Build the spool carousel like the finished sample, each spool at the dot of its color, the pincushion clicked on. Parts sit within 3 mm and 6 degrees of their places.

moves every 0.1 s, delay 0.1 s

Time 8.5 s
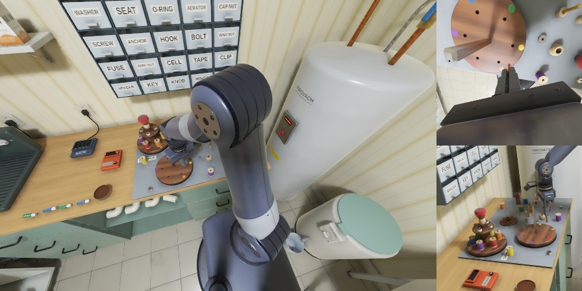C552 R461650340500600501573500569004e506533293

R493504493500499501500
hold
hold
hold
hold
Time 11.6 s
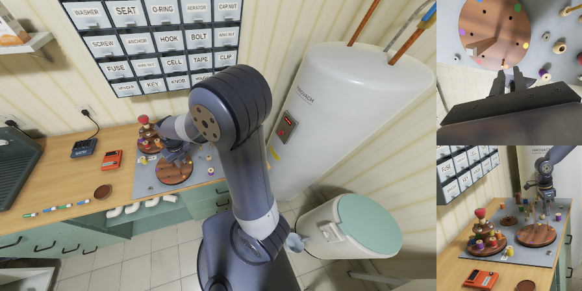C552 R460645339501600500574500567020e507533292

R539480524500511500500
R540486527500512500500
R540491529500512499500
R541495531500513499500
R540498531501513499500
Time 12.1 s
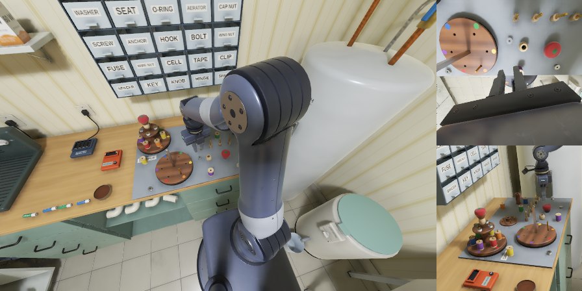C552 R481637354501600499587500550020e517530292

R540502531501513500500
R539504532501513500500
R538507532500513500500
R538509532500513499500
R539510531501513499500
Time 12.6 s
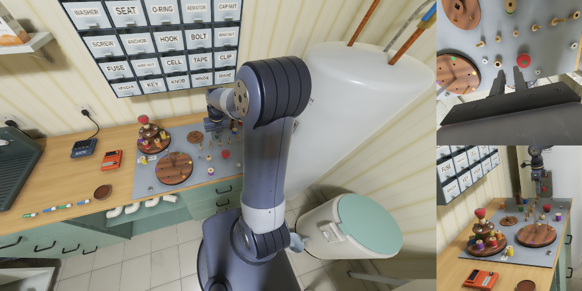C552 R501639371500600499596500527020e522532301

R539512530501513500500
R539514529501512500500
R539515528501511500500
R538516526500510500500
R535517522500509499500
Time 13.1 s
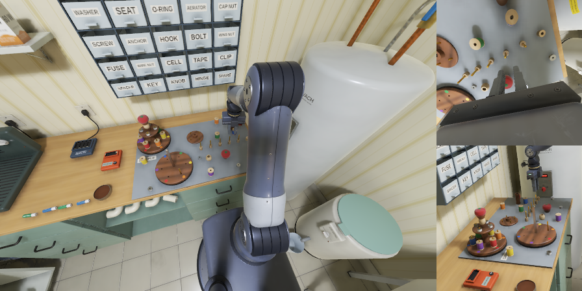C552 R522646388500600500600500504020e528539315

R528517517501507499500
R518515510501504500500
R511510504
R505504501
hold
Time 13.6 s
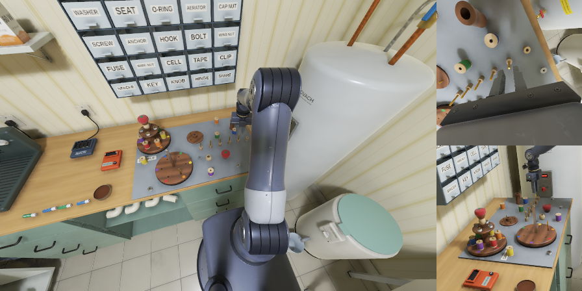C552 R532653394501600499600499496020e533545323

hold
R500508499500501500500
R499515499
R500518499
R501517499
R501515499
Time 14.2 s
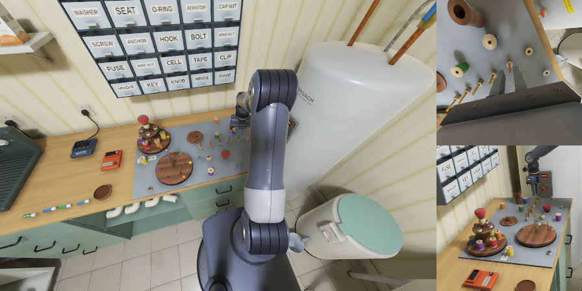C552 R532658395501600500600499495020e533547326

R501511499
hold
R501502499
hold
hold
R501500499500500500480
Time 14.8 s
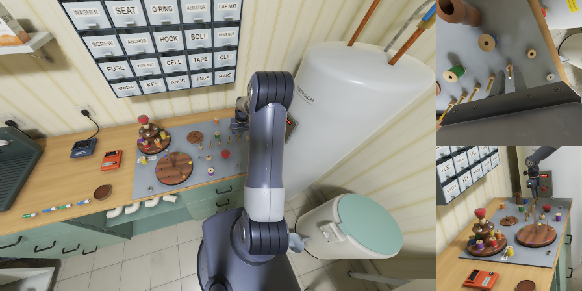C552 R532663394501600500600499495020e533549328

hold
hold
hold
hold
hold
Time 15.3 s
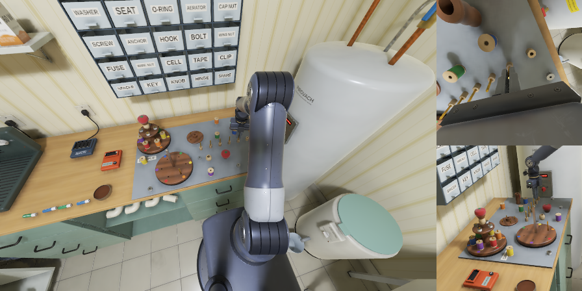C552 R532663394501600499600499495004e533549328

R501498499
R501491499
R501481499
R501469498
R498462496
R487465487
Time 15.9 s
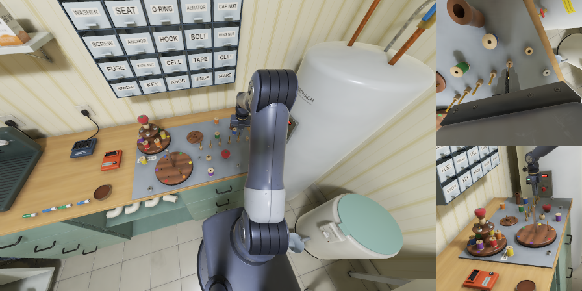C552 R532656394501600500600499495004e533546324

R475473477
R468481469500501500500
R465488465500502500500
R465494465500503501500
R464495464500503501500
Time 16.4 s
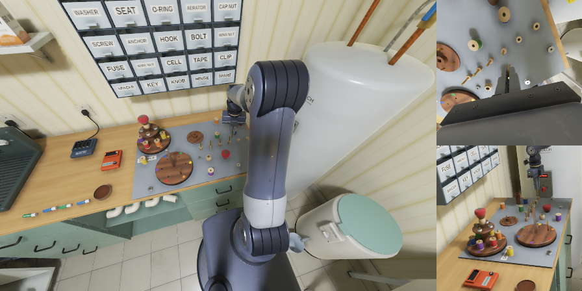C552 R518642382502600500600498493004e528536310

R465495463499503501500
R464495463499503501500
R465496464500503501500
R464497464500503500500
R464497464499503500500
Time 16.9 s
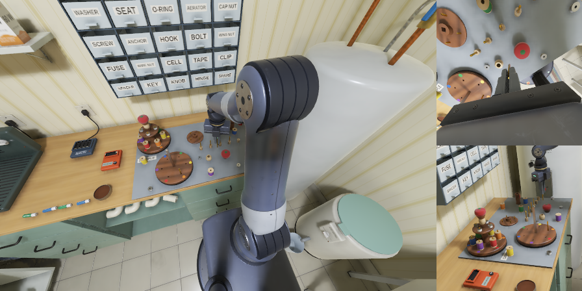C552 R498639363501600500599499488004e523530297

R464497465499503501500
R463497467500503501500
R462498467500504501500
R461500469499503501500
R460501470499503501500
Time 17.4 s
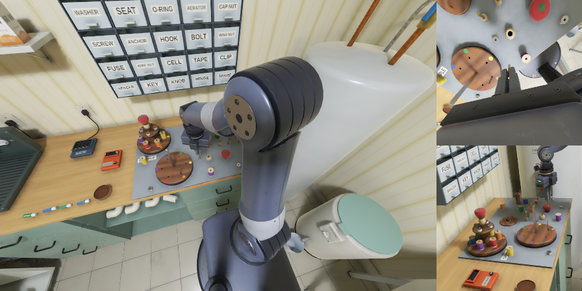C552 R477638345501600500598499481004e518528288

R458503473500503500500
R456506476500503500500
R456512482499502501500
R457517489499502501500
R463523497500502501500
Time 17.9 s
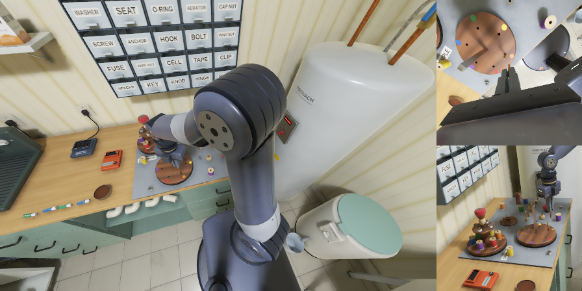C552 R454641332502600500597498476004e508531287

R471527502
R482525504
R492519504
R498510502
hold
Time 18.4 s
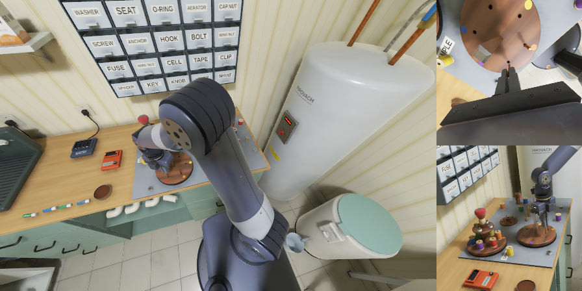C552 R440653332501600500597499475004e494538294

hold
hold
hold
R502502499
R502505499
R502508499
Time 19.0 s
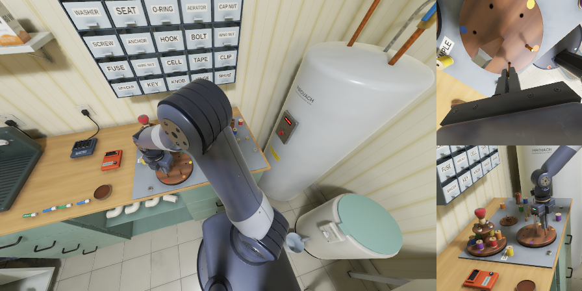C552 R440655332501600500597499475004e493539294

R502509499
R501509499
R501508500
R502507499
R501504499
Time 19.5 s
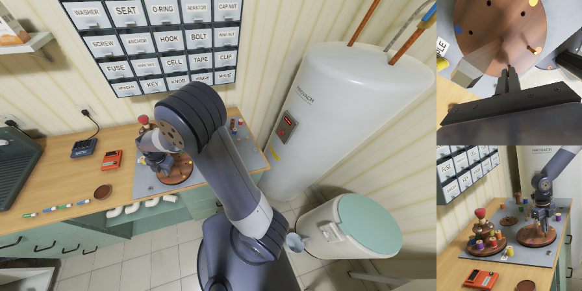C552 R440659332501600500597499475004e491541296

R501502499
hold
hold
R502500499500500500516
hold
hold
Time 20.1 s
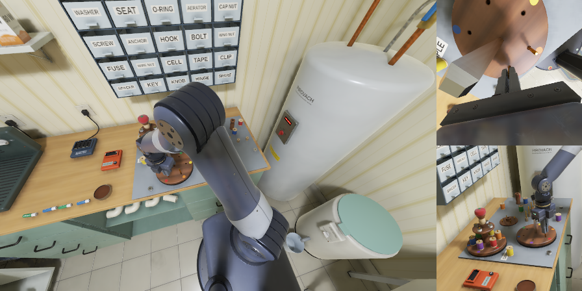C552 R440660332501600500597499475009e491541296

hold
hold
hold
R501495499
R501486499
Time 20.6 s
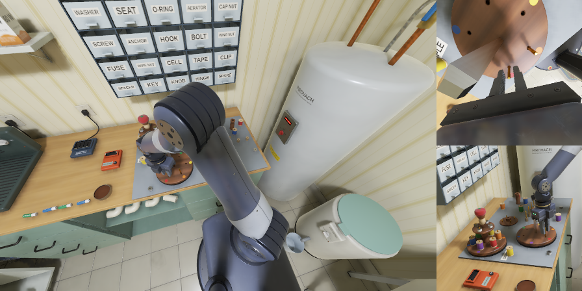C552 R440660332501600500597499475020e491541296

R503475500
R507467501500499500500
R517465505500497500500
R531470510500495500500
R541480515500494500500
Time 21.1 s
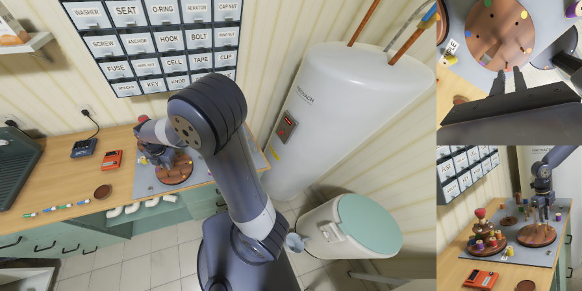C552 R445645334501600500597499478020e499536292

R545490519500494500500
R546498522500494500500
R545503524500493500500
R545505525500493499500
R543507526501493499500
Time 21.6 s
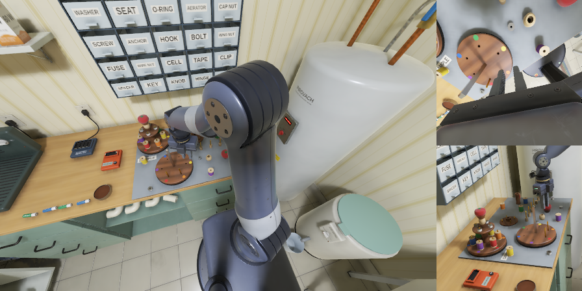C552 R468642346500600499599500490020e511531292

R542508527501493499500
R542509528500493500500
R541509530500493500500
R540509531501493499500
R538508532501493499500
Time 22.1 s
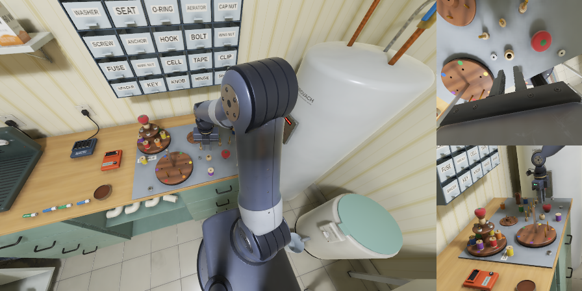C552 R490647361500600499600500503020e517533300

R537508532501493500500
R537508534500493500500
R537507535500493499500
R534506535501494499500
R530505533501495500500
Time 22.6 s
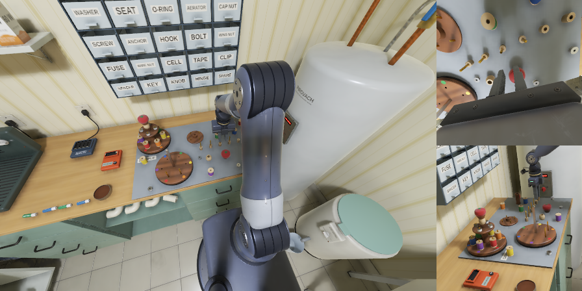C552 R509651380501600499599499516020e523538312

R523506526500496500500
R516508518
R509506510501499500500
hold
hold
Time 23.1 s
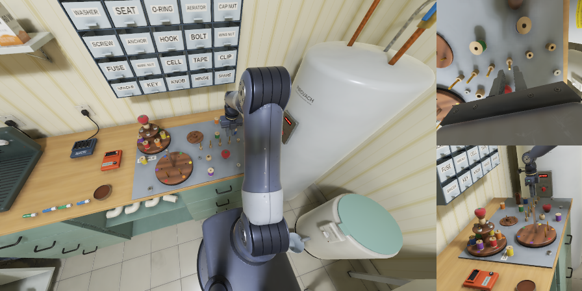C552 R518654391500600499598500521020e527544322

hold
hold
R501512499
R501523499
R501523499
R501515499
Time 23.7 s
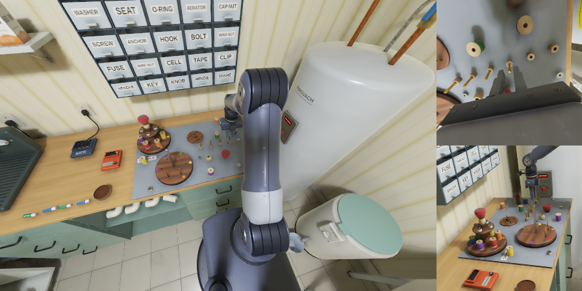C552 R518659391501600500598499521020e527546324

R501508498
hold
hold
hold
R502500499500499500480
hold
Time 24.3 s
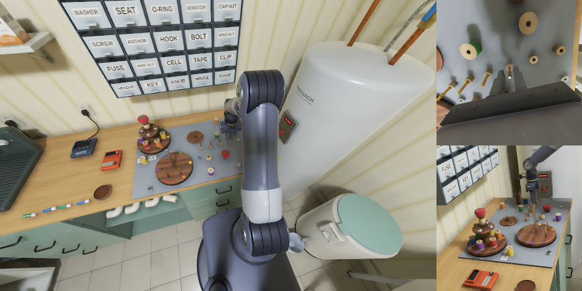C552 R518663390501600500598499521020e526547326

R501500499500500500500
hold
hold
hold
R501495500
R501486499
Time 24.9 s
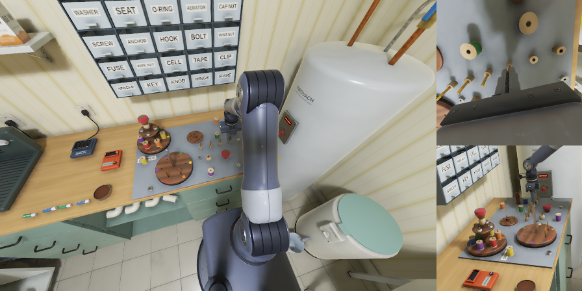C552 R518663390501600500598499521004e526547326

R501475499
R500465498
R492461495500499500500
R478463491500496500500
R465470488500493500500
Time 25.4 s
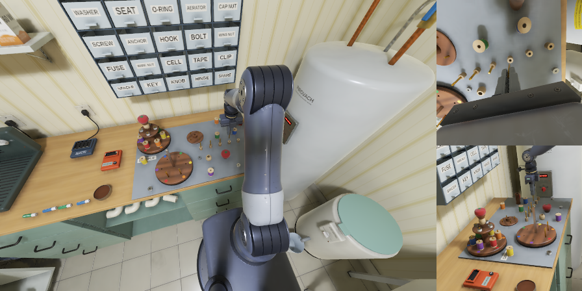C552 R516649390501600500598499522004e526542319

R458476486499491500500
R456482486499490500500
R455487485500489501500
R454490484500488501500
R454492483500488501500
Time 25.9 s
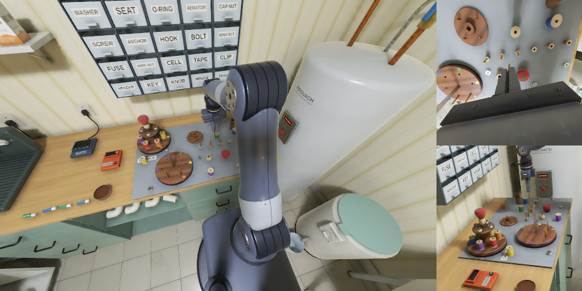C552 R496637384502600499593499536004e519538311

R454495483500488501500
R454497482500487501500
R454500480500487500500
R456502478500488500500
R456505476500488501500
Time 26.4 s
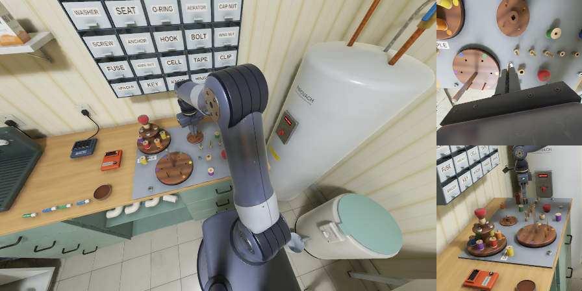C552 R471634375501600500582499557004e509538307

R458507475499487501500
R459510474499487500500
R461513472500488500500
R463517470500489501500
R466520468500489501500
